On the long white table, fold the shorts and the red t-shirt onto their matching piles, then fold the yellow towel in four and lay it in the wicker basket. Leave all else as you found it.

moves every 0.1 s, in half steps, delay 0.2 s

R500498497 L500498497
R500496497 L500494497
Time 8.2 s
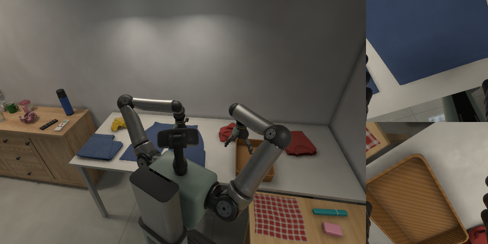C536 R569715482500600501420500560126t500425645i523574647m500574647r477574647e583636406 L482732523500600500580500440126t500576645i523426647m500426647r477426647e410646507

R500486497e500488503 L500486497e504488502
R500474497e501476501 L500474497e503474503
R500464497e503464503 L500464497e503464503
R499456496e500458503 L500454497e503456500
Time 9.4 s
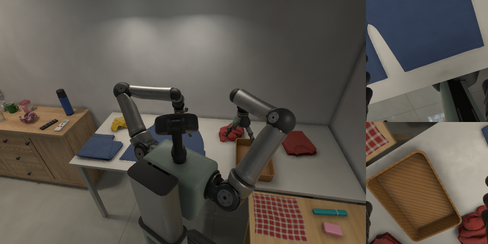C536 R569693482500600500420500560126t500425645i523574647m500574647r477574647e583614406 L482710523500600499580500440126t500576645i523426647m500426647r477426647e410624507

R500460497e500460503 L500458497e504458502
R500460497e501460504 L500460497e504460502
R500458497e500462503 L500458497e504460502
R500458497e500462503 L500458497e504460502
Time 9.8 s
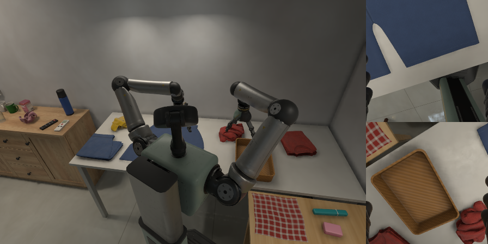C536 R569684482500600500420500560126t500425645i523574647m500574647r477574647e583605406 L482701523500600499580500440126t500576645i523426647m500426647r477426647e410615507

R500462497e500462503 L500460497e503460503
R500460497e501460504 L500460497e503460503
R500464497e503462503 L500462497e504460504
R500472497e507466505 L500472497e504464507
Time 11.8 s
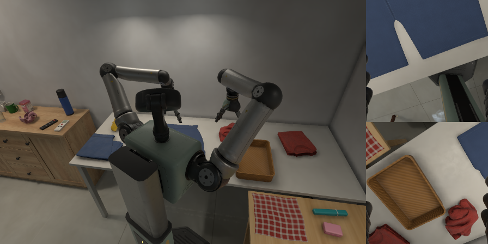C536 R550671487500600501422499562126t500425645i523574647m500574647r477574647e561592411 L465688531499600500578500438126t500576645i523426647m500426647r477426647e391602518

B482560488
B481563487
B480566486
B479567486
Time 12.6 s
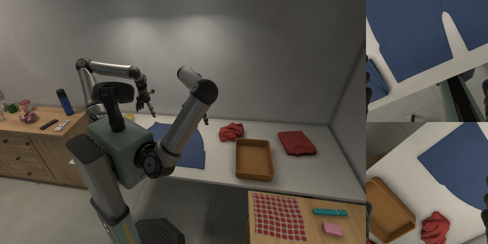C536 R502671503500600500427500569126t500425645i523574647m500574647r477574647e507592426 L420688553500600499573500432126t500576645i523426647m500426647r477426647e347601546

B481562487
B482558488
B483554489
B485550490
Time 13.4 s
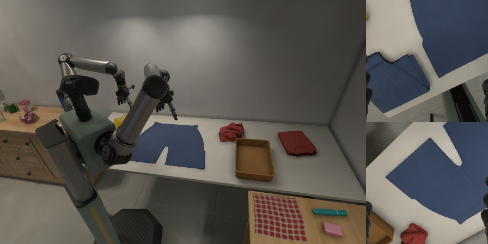C536 R462671519500600500432500573126t500425645i523574647m500574647r477574647e463592442 L384688575500600499568500427126t500576645i523426647m500426647r477426647e311601572

B495518496
B497511497
hold
hold
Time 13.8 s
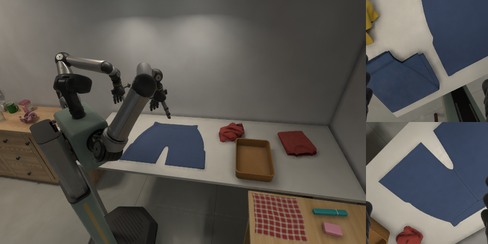C536 R455671522500600500433500574126t500425645i523574647m500574647r477574647e455592445 L378688579500600499567500426126t500576645i523426647m500426647r477426647e305601578

hold
hold
hold
hold
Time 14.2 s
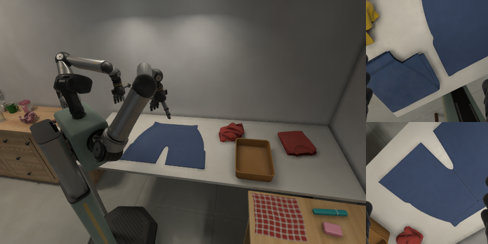C536 R456671522500600501433500574126t500425645i523574647m500574647r477574647e455592445 L379688579499600500567500426126t500576645i523426647m500426647r477426647e304601578

hold
hold
hold
hold
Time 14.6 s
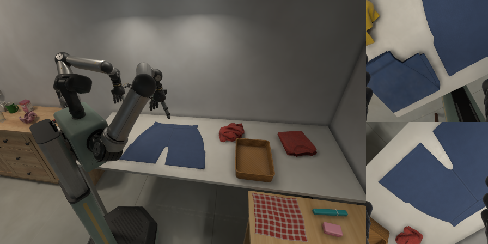C536 R455671522500600500433500574126t500425645i523574647m500574647r477574647e454592445 L378688579500600499567500426126t500576645i523426647m500426647r477426647e304602578

L499498501500498500500
L495496507500494497500
L492494515499492496500
L489492521498488494500e477506499
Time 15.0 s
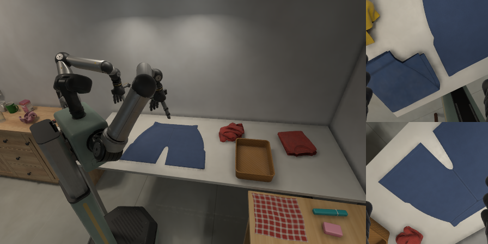C536 R456671522500600500433500574126t500425645i523574647m500574647r477574647e454592445 L378688580500600499569499427126t500576645i523426647m500426647r477426647e303602578

L488492526498486491500e472508495
L485490532499482490500e466514498
L479492537496480490500e463518501
L476492542495476488500e457522500
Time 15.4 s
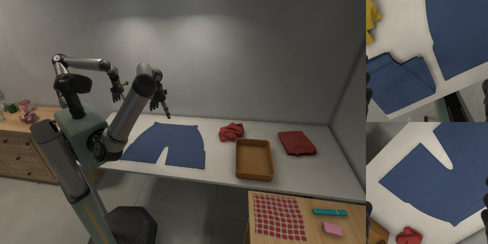C536 R455671522500600500433500574126t500425645i523574647m500574647r477574647e454592445 L376687586506600498576494435126t500576645i523426647m500426647r477426647e297605577

L474496547494474487500e455528500
L472500546492474485500e452534500
L469504546491472484500e452540500
L467508548490470482500e450548501
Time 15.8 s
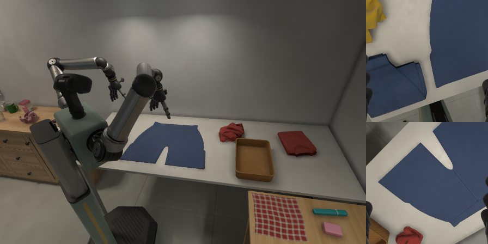C536 R455671522500600500433500574126t500425645i523574647m500574647r477574647e455592445 L371686597517598494585482451126t500576645i523426647m500426647r477426647e286611577

L467516548488472484500e454552503
L469524546485472484500e459556505
L473534542483472483500e461564508
L478542535483474483500e467574511
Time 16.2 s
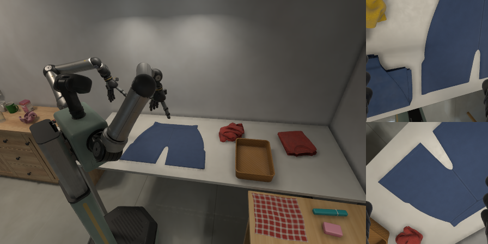C536 R455671522500600500433500574126t500425645i523574647m500574647r477574647e454592445 L364690607532594490590467473126t500576645i523426647m500426647r477426647e275623578

L484552530480476483500e475580514
L494560524478478484500e486582518
L507568517477480486500e496582520
L519574510475484487500e508588525
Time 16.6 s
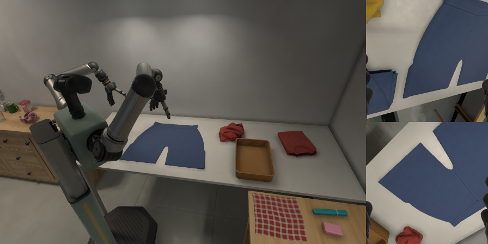C536 R455671522500600500433500574126t500425645i523574647m500574647r477574647e455592445 L361702615546587482588453496126t500576645i523426647m500426647r477426647e269641581

L530578500477488489500e518586527
L543578491478492493500
L558578484478496496500
L564578476479500497500e553574533
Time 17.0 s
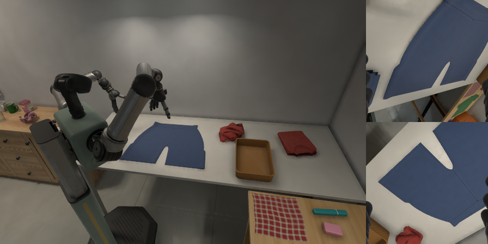C536 R455671522500600500433500574126t500425645i523574647m500574647r477574647e455592445 L368718616555579472583447514126t500576645i523426647m500426647r477426647e272659586

L573572471482504500500e564556534
L579562468487506503500e574546536
L580560461490510506500e583540533
L578556461492512509500e590530533
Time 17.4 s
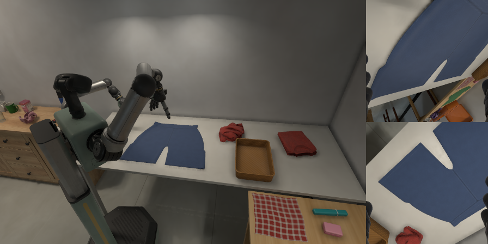C536 R455671522500600500433500574126t500425645i523574647m500574647r477574647e455592445 L384735610554574459584449519126t500576645i523426647m500426647r477426647e286672594

L576548462496512511500e594518531
L572540466501512513500e592504526
L566534471506514513500e593490524
L558528481510514515500e594482519
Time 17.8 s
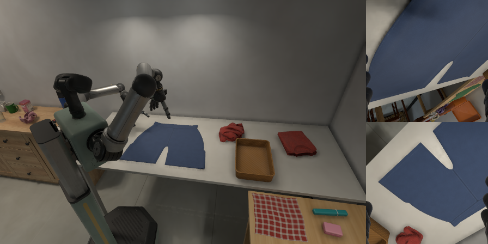C536 R456671522500600500433500574126t500425645i523574647m500574647r477574647e455592445 L401746602543576451589457513126t500576645i523426647m500426647r477426647e305676600

L552520489515514516500e595476514
L543514497517512517500e590468511
L535508506520512517500e582460505
L530500516523510517500e578454501
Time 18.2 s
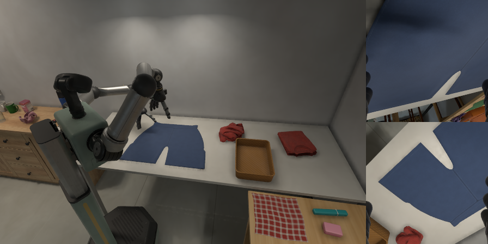C536 R456671522500600500433500574126t500425645i523574647m500574647r477574647e455591445 L412752600528585455595468499126t500576645i523426647m500426647r477426647e325671603

L527494524523510517500e580454496
Re501500504 L522486531525508516500e571452490
L518482535526506514500e563456487
L515478538525506513500e557452489
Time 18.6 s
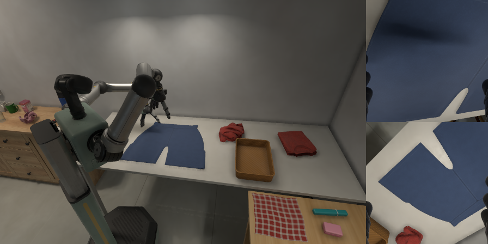C536 R455671522500600500433500574126t500425645i523574647m500574647r477574647e454592445 L417751606515594468597481488126t500576645i523426647m500426647r477426647e340661602

L509478537523504511500e551458485
L510472539522504510500e545460484
L508472536521504508500e539466484
L507470532518502505500e532468485
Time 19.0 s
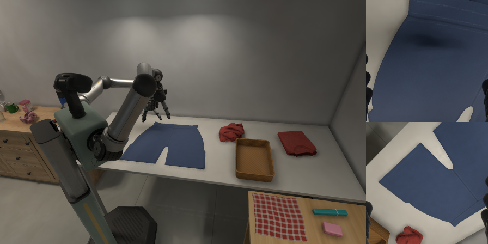C536 R456671522500600500433500574126t500425645i523574647m500574647r477574647e455591445 L420747616505599485598492481126t500576645i523426647m500426647r477426647e350651599

L504474529515502505500e528474486
L503476524512502505500e528480486
L502482517511500504500e520486490
L501486510508500503500
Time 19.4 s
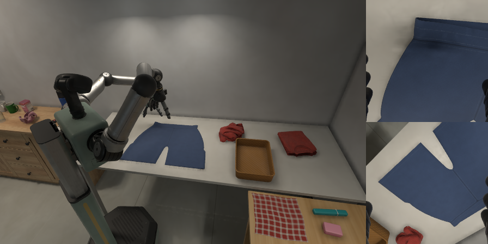C536 R455671522500600500433500574126t500425645i523574647m500574647r477574647e454592445 L421741623501600496598498479126t500576645i523426647m500426647r477426647e355645597

L501492504
hold
hold
L497498497
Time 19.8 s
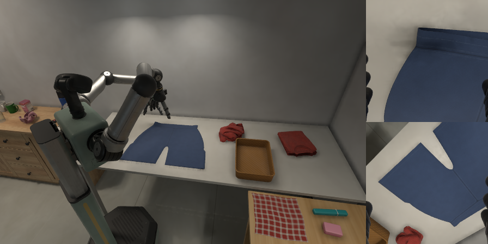C536 R456671522500600500433500574126t500425645i523574647m500574647r477574647e454592445 L421740625500600500598500479126t500576645i523426647m500426647r477426647e356643596

hold
L499496496
L498494494
hold
hold
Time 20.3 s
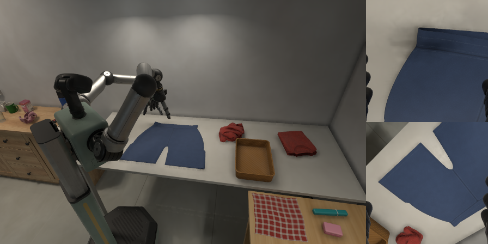C536 R456671522500600500433500574126t500425645i523574647m500574647r477574647e454592445 L421740625500600500598500479126t500576645i523426647m500426647r477426647e356643596

R497502497
R493518498500496500500t500503500i500496500m500496500r500496500 Lt500496500i500504500m500504500r500504500
R486540499500490500500t500507500i500493500m500493500r500493500 Lt500493500i500507500m500507500r500507500
R477566504500486500500t500510500i500491500m500491500r500491500 L500500497t500490500i500510500m500510500r500510500
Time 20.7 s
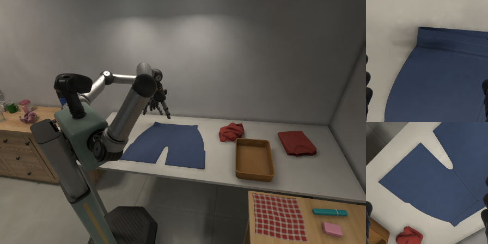C536 R455672522500600500433500574126t500425645i523573647m500573647r477573647e455592445 L421739625500600500598500479126t500576645i523426647m500426647r477426647e356643596

R470582505500482500500t500510500i500490500m500490500r500490500 L500502497t500490500i500510500m500510500r500510500
R464588505500480500500t500509500i500490500m500490500r500490500e522530531 L500502500t500491500i500510500m500510500r500510500
R460586503501480501500t500507499i500490499m500490499r500490499e518528535 L500502500t500492500i500510500m500510500r500510500
R457580506501480501500t500506499i500489499m500489499r500489499 L499504499t500494500i500511500m500511500r500511500
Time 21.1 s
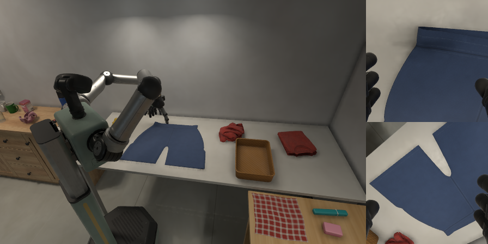C536 R450687524500600500425500566107t500436646i523561647m500561647r477561647e460598450 L421740625500600500598500479108t500564645i523439647m500439647r477439647e356644596

R456578507501480499500t500506500i500489500m500489500r500489500 L499506499t500494500i500511500m500511500r500511500
R453578507501480499500t500507500i500489500m500489500r500489500 L500508500t500493500i500511500m500511500r500511500
R453576507501480501500t500508499i500489500m500489500r500489500 L501508501t500492499i500511500m500511500r500511500
R450574507501478501500t500509499i500489500m500489500r500489500e497534554 L501508499t500491499i500511500m500511500r500511500
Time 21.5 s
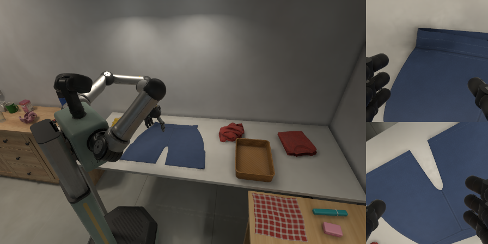C536 R441706526501600500416501554087t500443645i523548646m500548646r477548646e463605460 L421741625500600500598500479088t500557646i523452647m500452647r477452647e357644596

R447572507500478500500t500510500i500494500m500494500r500494500e488532559 L501508499t500491500i500510500m500510500r500510500
R446566508500480500500t500510500i500495500m500495500r500495500e486534560 L501508501501500499500t500490500i500505500m500505500r500505500
R444564509501480501500t500510500i500495500m500495500r500495500e485538561 L501508501t500490500i500504500m500504500r500504500
R447562509501480501500t500510500i500496500m500496500r500496500e482538558 L501510501t500490500
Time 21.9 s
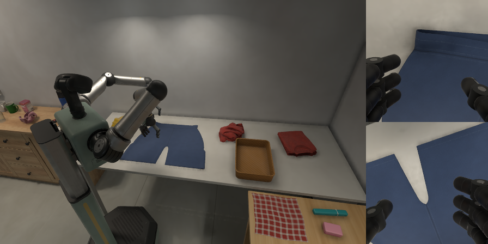C536 R430722528500600500408500539067t500453645i523537646m500537646r477537646e461612473 L422744626500600500598500479066t500548645i523464647m500464647r477464647e358646596

R446560508500480500500t500502500i500498500m500498500r500498500 L503510500t500499500
R443558508501484499500t500509499i500494499m500494499r500494499 L503510500t500492499i500506499m500506499r500506499
R439554509503488500500t500502500i500499500m500499500r500499500 L503510500t500498500i500501500m500501500r500501500
R433550511501492501500t500502500i500499500m500499500r500499500 L503512500t500498500
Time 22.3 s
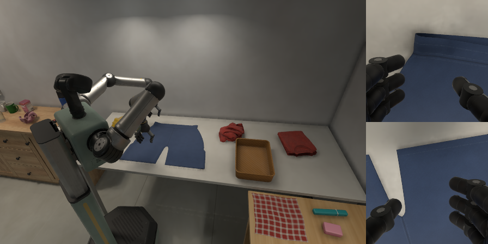C536 R417736530500600499403500525054t500461645i523533646m500533646r477533646e455620486 L423746627500600500598500479055t500539645i523467647m500467647r477467647e359648596

R428548513t500501501i500502501m500502501r500502501 L504512502t500498500i500498500m500498500r500498500
R425542515t500501500e449538553 L505516506
R421540514i500501500m500501500r500501500e442540552 L505518506
R421542514t500501500e459566547 L505522503
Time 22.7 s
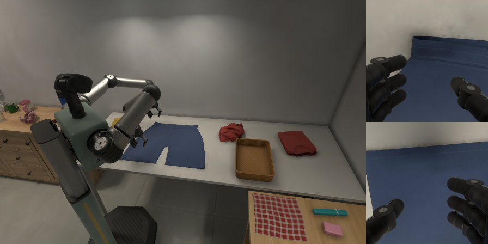C536 R403747534500600499402500521050t500464645i523532647m500532647r477532647e446629498 L424749628500600500598500479051t500536645i523468647m500468647r477468647e361650595

R423544512e475594541 L504526502
R433544511e477600534 L503534500
R444544509e477590526 L501540499
R457536506e478572517 L500544497
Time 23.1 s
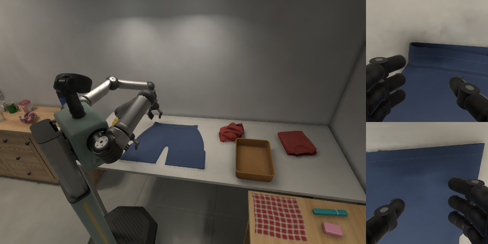C536 R385757537500600499402500521049t500465645i523533647m500533647r477533647e438646507 L425755629500600500598500479050t500535645i523467647m500467647r477467647e364655594

R470528502e482550510 L497540497
R484514500e488522505 L497524497
R496504498
hold
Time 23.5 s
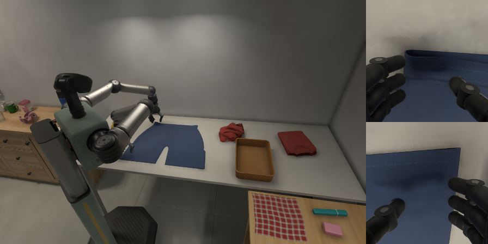C536 R377765539500600499402500521049t500465645i523533647m500533647r477533647e434657510 L425765629500600500598500479050t500535645i523467647m500467647r477467647e366660593

hold
hold
hold
R500498497
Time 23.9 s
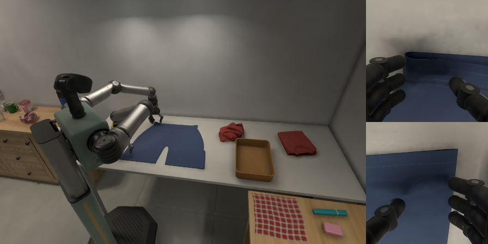C536 R377765539500600500402500521049t500465645i523533647m500533647r477533647e434657510 L425765629500600500598500479050t500535645i523467647m500467647r477467647e366660593

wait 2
R500502497 L502502496
R500506497e504520499 L502506496e512508492
R500512497e506530498 L502512496e513518494
R502516496e504530499 L503514497e515522492
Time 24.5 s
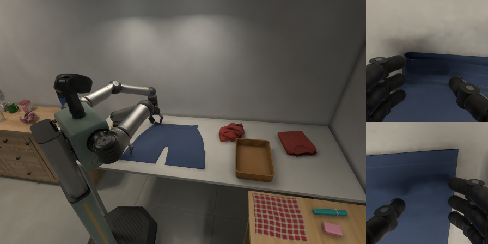C536 R377766539500600500402500521049t500465645i523533647m500533647r477533647e435659510 L425766629500600500598500479050t500535645i523467647m500467647r477467647e367661593

R502516496e501522499 L502516496e512526492
R500514497e500518500 L502514496
R499512496e501518499 L500512497
R500508497e501518499 L500508497
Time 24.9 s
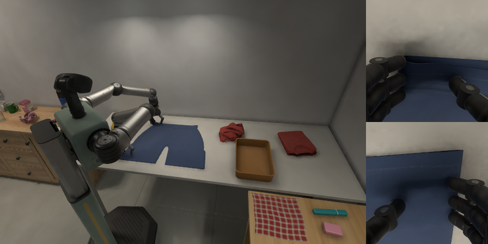C536 R378769539500600500402500521049t500465645i523533647m500533647r477533647e435664510 L426770629500600500598500479050t500535645i523467647m500467647r477467647e368665592

R500504497
hold
hold
Ri500501500m500501500
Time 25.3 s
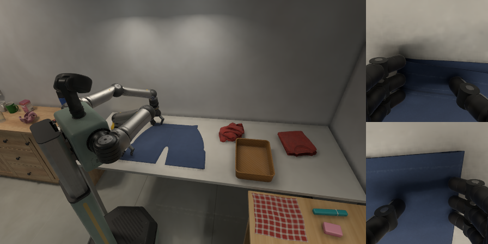C536 R377770539500600500402500521049t500465645i523533646m500533646r477533646e436666509 L426771629500600500598500479050t500535645i523467647m500467646r477467646e369666591

hold
Rt500504500i500497500m500497500r500497500 L500500497t500496500i500503500m500503500r500503500
Rt500505500i500495500m500495500r500495500 L500502497t500495500i500505500m500505500r500505500
Lt500495500
Rt500505500i500495500m500495500r500495500 L499502496t500495500i500505500m500505500r500505500
Rt500505500i500496500m500496500r500495500 Lt500495500i500505500m500505500r500505500
